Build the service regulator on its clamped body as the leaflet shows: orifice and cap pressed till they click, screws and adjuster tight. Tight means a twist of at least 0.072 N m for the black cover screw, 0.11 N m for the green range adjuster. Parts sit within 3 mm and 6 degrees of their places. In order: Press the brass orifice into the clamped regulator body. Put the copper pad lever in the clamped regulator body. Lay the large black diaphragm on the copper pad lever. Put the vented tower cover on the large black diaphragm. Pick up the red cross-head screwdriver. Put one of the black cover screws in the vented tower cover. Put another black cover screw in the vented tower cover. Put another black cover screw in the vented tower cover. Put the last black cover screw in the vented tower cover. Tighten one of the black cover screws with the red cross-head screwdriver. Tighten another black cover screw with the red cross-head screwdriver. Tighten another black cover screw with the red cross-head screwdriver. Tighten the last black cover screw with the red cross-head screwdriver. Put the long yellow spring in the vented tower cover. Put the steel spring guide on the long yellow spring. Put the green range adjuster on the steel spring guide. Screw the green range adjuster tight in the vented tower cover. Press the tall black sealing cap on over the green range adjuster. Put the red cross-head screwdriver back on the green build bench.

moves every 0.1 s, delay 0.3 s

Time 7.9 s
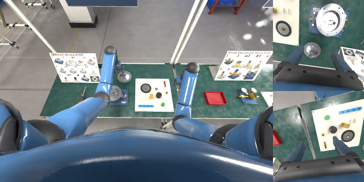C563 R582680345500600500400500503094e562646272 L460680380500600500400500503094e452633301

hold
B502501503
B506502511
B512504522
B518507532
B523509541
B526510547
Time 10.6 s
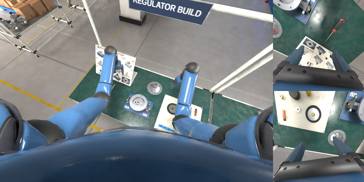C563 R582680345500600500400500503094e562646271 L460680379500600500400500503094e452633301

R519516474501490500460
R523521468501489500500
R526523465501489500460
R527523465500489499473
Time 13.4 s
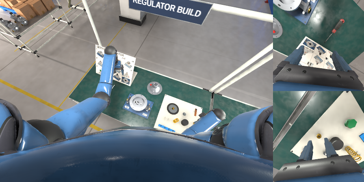C563 R626721287500600500414500449040e558651246 L460680379500600500400500503094e452633301

R500518500
R500512500
hold
R500501500
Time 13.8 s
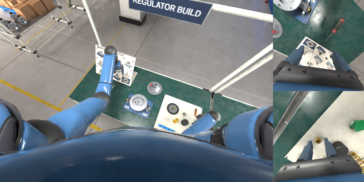C563 R626731287499600500414499450040e560651247 L460680379500600500400500503094e452633301

hold
hold
R500499500500500500460
hold
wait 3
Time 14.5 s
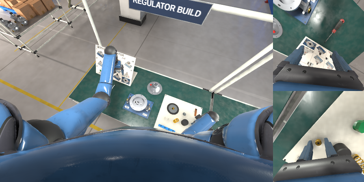C563 R626733287500600500414500449040e560651247 L460680379500600500400500503094e452633301

hold
hold
hold
R499489500
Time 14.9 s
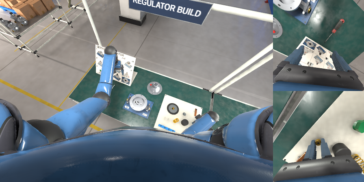C563 R626733287500600500414500449019e560651247 L460680379500600500400500503094e452633301

R496477501500499499500
R485473507499496498500
R472474514499492499500
R461480518499491499500
R456486521499491499500
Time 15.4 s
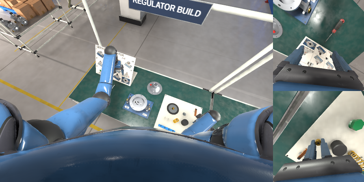C563 R623725288501600499415501447019e556651245 L460680379500600500400500503094e452633301

R454490522499491500500
R453493521499492501500
R452494520500493501500
R451494519500494500500
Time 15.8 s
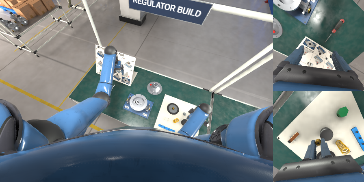C563 R605717297504600498423501436019e550651239 L460680379500600500400500503094e452633301

R451493518500494500500
R451493518500494501500
R450493517500494502500
R451493517500494501500
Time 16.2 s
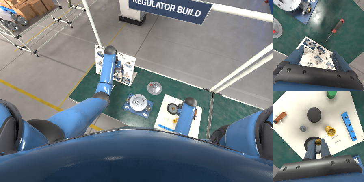C563 R583714306505600497430501429019e550651234 L460680380500600500400500503094e452633301

R451493516500494501500
R450492516500494502500
R449492515500495502500
R449492514500495501500
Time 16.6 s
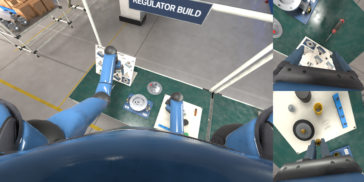C563 R559711314504600497437501422019e553651235 L460680379500600500400500503094e452633301

R449492513500494501500
R449493513501494502500
R449494513501494502500
R449495513500494502500
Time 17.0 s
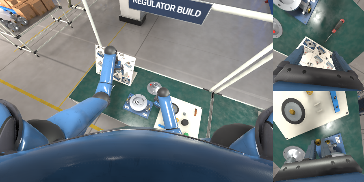C563 R540708320504600498443500418019e554651243 L460680379500600500400500503094e452633301

R449497514500493502500
R449499514500493501500
R453501513501493501500
R460503512501494502500
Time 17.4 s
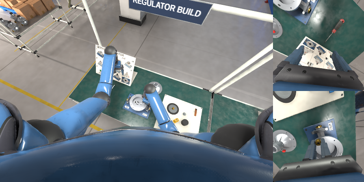C563 R518706326502600499451500413019e549651254 L460680380500600500400500503094e452633301

R471504509501496502500
R481504505
R491502502
hold
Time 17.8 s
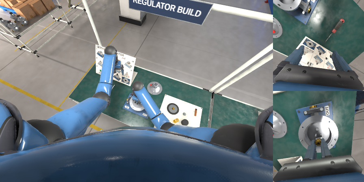C563 R501707331501600500459500409019e542648263 L460680379500600500400500503094e452633301

hold
hold
hold
R500511501
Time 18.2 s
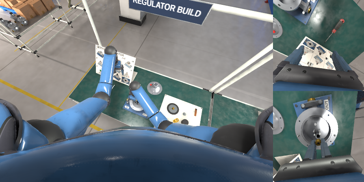C563 R498708332500600500459500409019e541648264 L460680379500600500400500503094e452633301

R500522501
R500522501
R500517500
R500513500
R500510499
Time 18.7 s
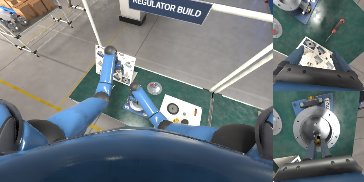C563 R498714332500600500459500409019e541648265 L460680379500600500400500503094e452633301

R500508499
R500508499
hold
hold
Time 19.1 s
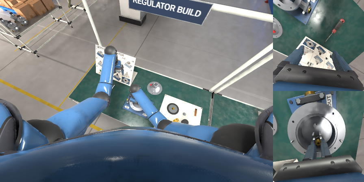C563 R498720332500600500459500409019e540647265 L460680379500600500400500503094e452633301

hold
R500501500
R500498499
hold
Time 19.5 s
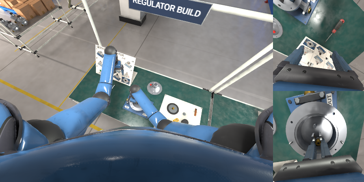C563 R498720333500600500459500409019e540647266 L460680380500600500400500503094e452633301

hold
hold
R500498500500500500515
R500498500499500500506
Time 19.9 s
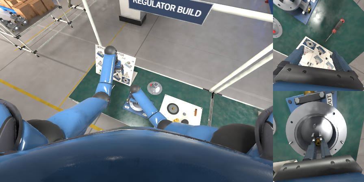C563 R498720332500600500459500409019e540647265 L460680379500600500400500503094e452633301

hold
hold
hold
hold
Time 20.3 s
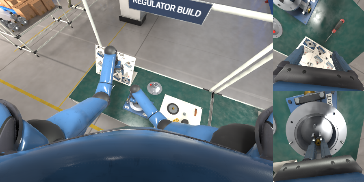C563 R498720332500600500459500409019e540647266 L460680379500600500400500503094e452633301

hold
hold
R500488499
R500476499
R500475499500501500500
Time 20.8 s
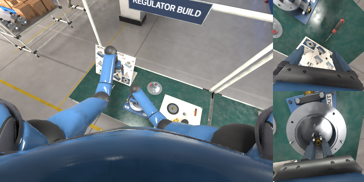C563 R498720332500600500459500409025e540647266 L460680380500600500400500503094e452633301

R501479499500504500500
R506483499500509500500
R512487498500514500500
R521490496500517500500
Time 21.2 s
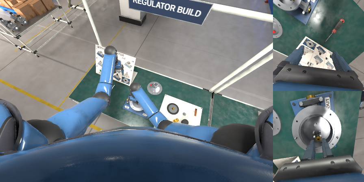C563 R498711332500600500458500409025e541648264 L460680379500600500400500503094e452633301

R530492494500518500500
R539494493500518500500
R546496491500518499500
R549498491500517499500
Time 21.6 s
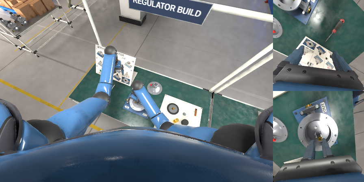C563 R505705331500600500439500421025e546649260 L460680379500600500400500503094e452633301

R551499490500516500500
R552500490500515500500
R552502490500515499500
R552503491500514499500
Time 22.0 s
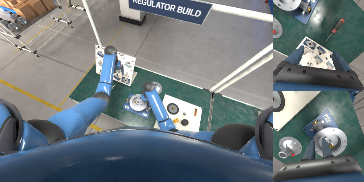C563 R526704327500600500420500440025e552651250 L460680380500600500400500503094e452633301

R552504491500513499500
R552505490500513499500
R552505490500513499500
R552506490500512499500
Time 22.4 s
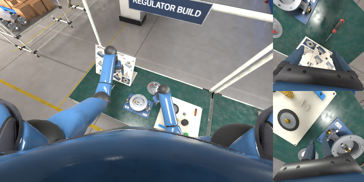C563 R549705322499600500409499459025e554651242 L460680380500600500400500503094e452633301

R552507491500512499500
R552508491499512499500
R552508491500512499500
R552509491500512499500
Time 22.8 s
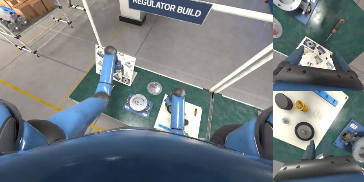C563 R572707318499600500402499478025e553651240 L460680380500600500400500503094e452633301

R552510491500513499500
R552510491500513499500
R552511491500513499500
R552513492499514499500
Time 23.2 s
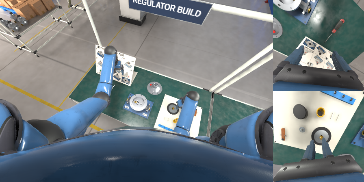C563 R594711313499600500400499497025e555651245 L460680379500600500400500503094e452633301

R551514492499515499500
R546514492500514499500
R539514493500513499500
R529511495500510499500
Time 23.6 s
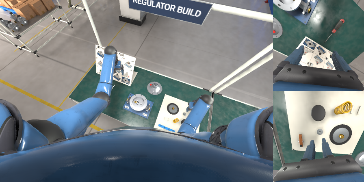C563 R617716309499600500402499519025e563650253 L460680380500600500400500503094e452633301

R519506497500507499500
R509503499
hold
hold
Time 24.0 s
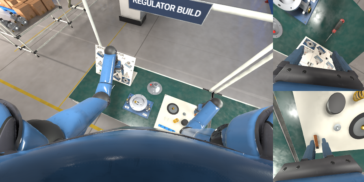C563 R632722306499600500407499536025e571649257 L460680379500600500400500503094e452633301

hold
hold
hold
R499510500
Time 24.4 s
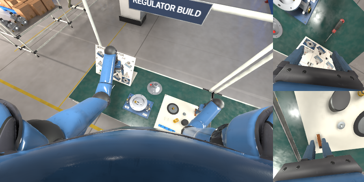C563 R633722306500600500407500537025e572649257 L460680379500600500400500503094e452633301

R499520500500499500500
R499523500
R500521500
R500516500
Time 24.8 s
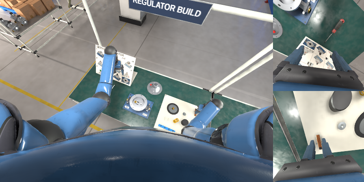C563 R633727306500600500407500537025e572648258 L460680380500600500400500503094e452633301

R500510500
R500505500
hold
hold
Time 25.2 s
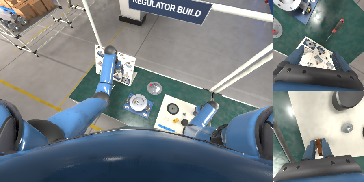C563 R633734306500600500407500537025e574648259 L460680379500600500400500503094e452633301

R499500499500500500475
hold
R500500500
hold
hold
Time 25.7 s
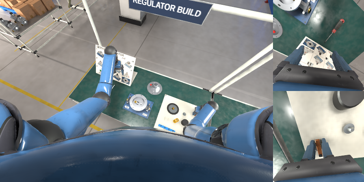C563 R633735306500600500407500536025e574648259 L460680379500600500400500503094e452633301

hold
hold
hold
R500491500500499500500
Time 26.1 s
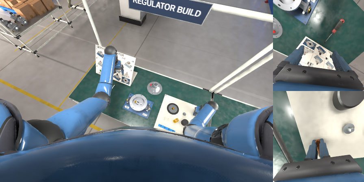C563 R633735306500600500407500537013e574648259 L460680379500600500400500503094e452633301

R499482500500497500500
R496477500500492500500
R491475501500487500500
R482474502500484500500
R473475504500482500500
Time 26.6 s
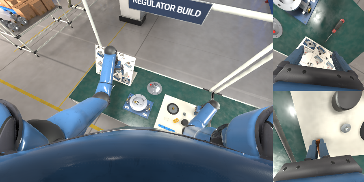C563 R632727306500600500404500528013e572648258 L460680379500600500400500503094e452633301

R464477506500481500500
R458479507500481501500
R453481508500482501500
R450484508500483501500
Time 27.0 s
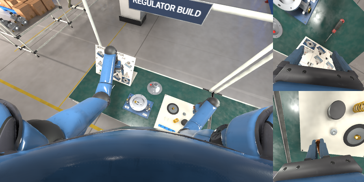C563 R621717308501600500400501504013e563650252 L460680379500600500400500503094e452633301

R449487508500484501500
R448489508500484500500
R447490509500485500500
R447492509500486501500
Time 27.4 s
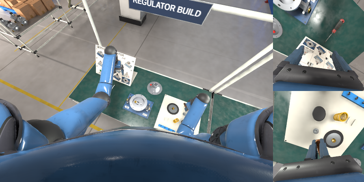C563 R600710311500600500402500478013e555651245 L460680379500600500400500503094e452633301

R447494509500486501500
R447495509500486501500
R447496509500486501500
R447497509500486501500
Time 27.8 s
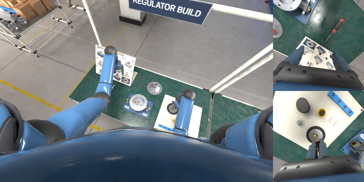C563 R576706316501600500410501456013e553651239 L460680380500600500400500503094e452633301

R447498509500486501500
R446500509500486501500
R446501509500485501500
R446502509500485501500
